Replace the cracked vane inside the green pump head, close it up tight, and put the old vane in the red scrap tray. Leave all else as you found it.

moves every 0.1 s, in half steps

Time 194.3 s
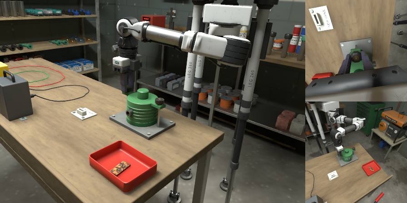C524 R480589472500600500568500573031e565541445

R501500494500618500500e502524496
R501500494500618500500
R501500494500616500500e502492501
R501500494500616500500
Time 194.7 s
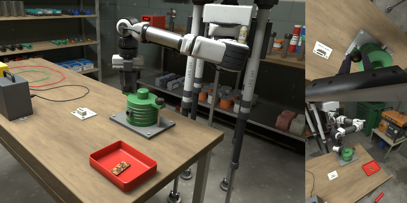C524 R480589472501600500600499499031e565544445

R501500494500618500500
R501500494500618500500
R501500494500616500500
R501500494499616502500
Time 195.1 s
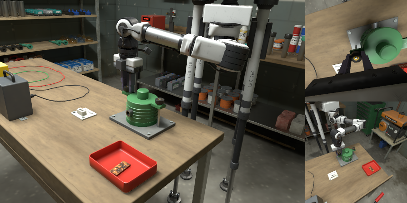C524 R481589472501600500566499425031e564545445

R501500494501610503510
R501500494502572501500
R501500494500528500500
hold
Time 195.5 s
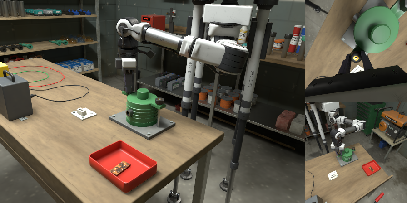C524 R481589472501600500520500402035e564547445

hold
hold
R499500502500492500500e502488501
R499500502500458500500e507458503
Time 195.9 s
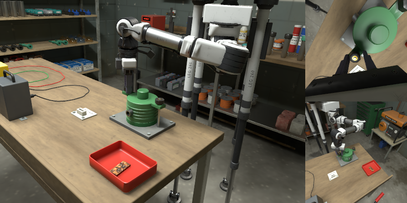C524 R481589471501600500522500402041e565546445

R500500500500418500500
R500498500500396500500
R499500502500392500500
R499500502500392500500
